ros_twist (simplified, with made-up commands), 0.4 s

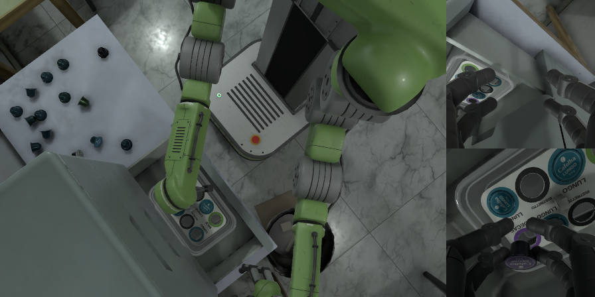R 486 121 92, 8 -5 -100, 51 86 0, 12, tips 18 -14 145, 18 14 145, -18 19 146, -18 -20 146. L 491 423 186, 24 -31 -92, 79 61 1, 53, tips 19 34 146, 18 -35 146, -18 -35 146, -18 35 147. Base. Camera 371 177 1230, -5 -6 -100, -78 63 0

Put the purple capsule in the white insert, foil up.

right_twist: {linear: {x: 0.002, y: -0.003, z: 0.001}, angular: {x: 0.00, y: 0.00, z: 0.00}}
right_gripper: {position: 0.012}
right_thumb: {thumb_x: 0.000, thumb_y: 0.000, thumb_z: 0.000}
right_index: {index_x: 0.000, index_y: 0.000, index_z: 0.000}
right_middle: {middle_x: 0.000, middle_y: 0.000, middle_z: 0.000}
right_ring: {ring_x: 0.000, ring_y: 0.000, ring_z: 0.000}
left_twist: {linear: {x: 0.000, y: 0.000, z: 0.000}, angular: {x: 0.00, y: 0.00, z: 0.00}}
left_gripper: {position: 0.054}
left_thumb: {thumb_x: 0.000, thumb_y: 0.000, thumb_z: 0.000}
left_index: {index_x: 0.000, index_y: 0.000, index_z: 0.000}
left_middle: {middle_x: 0.000, middle_y: 0.000, middle_z: 0.000}
left_ring: {ring_x: 0.000, ring_y: 0.000, ring_z: 0.000}
cmd_vel: {linear: {x: 0.000, y: 0.000}, angular: {z: 0.000}}
